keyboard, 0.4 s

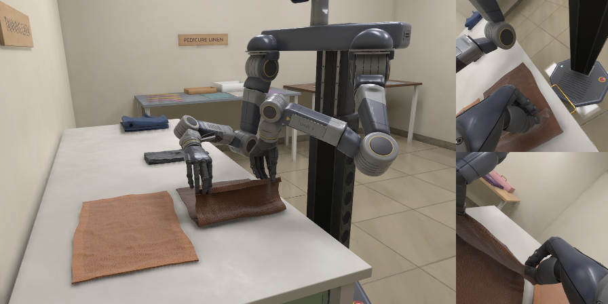R -76 405 987, 9 92 -38, 33 -39 -86, 0, tips 16 40 125, 22 54 127, 7 53 126, -12 47 121, -28 49 109. L 127 402 1061, 11 95 -28, 33 -30 -90, 0, tips 16 -38 125, 22 -53 126, 2 -51 125, -12 -47 122, -28 -49 110. Base. Camera 1301, -1 28 96, 100 3 0

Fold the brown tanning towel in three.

R> a12 f27 w25 k6 l2 L> a12 f27 w25 k5 l1
